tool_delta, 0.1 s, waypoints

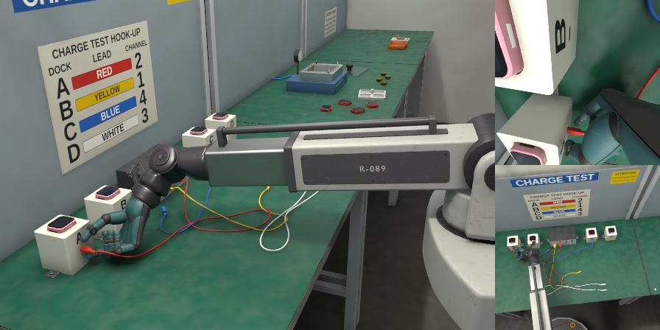R -338 542 867, -82 8 -57, 14 99 -6, 8, tips 15 29 122, 15 70 123, 7 34 80, -8 30 73, -18 31 65. Base. Camera 590, -1 40 92, 100 3 0

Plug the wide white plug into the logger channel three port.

R499500494500500499500t500499500i500498500m500501504r500500500l500501501 B500500500
